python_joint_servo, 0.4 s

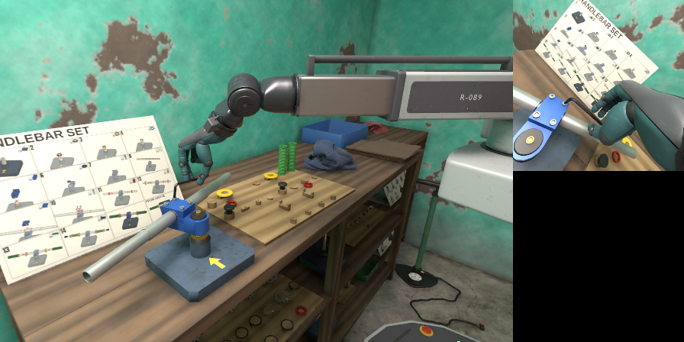R joints -61 89 168 -22 -56 42, 451 650 165, 1 7 -100, 89 46 4, 18, tips 15 31 122, 24 64 123, 6 64 123, -9 32 79, -18 32 70. Torso joints 687. Base. Camera -169 892 433, 78 -52 -36, -55 -83 2
arm.servo_j([-1.073, 1.561, 0.168, -0.386, -0.977, 0.736])
arm.gripper.move(0.018)
arm.move_thumb(0.015, 0.031, 0.122)
arm.move_index(0.024, 0.064, 0.123)
arm.move_middle(0.006, 0.064, 0.123)
arm.move_ring(-0.009, 0.032, 0.079)
arm.move_little(-0.018, 0.032, 0.070)
torso.move(0.687)
base.move(0.000, 0.000, 0.000)

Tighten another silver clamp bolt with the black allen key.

arm.gripper.move(0.008)
arm.move_thumb(0.015, 0.036, 0.122)
arm.move_index(0.024, 0.060, 0.123)
arm.move_middle(0.006, 0.057, 0.123)
arm.move_ring(-0.009, 0.032, 0.078)
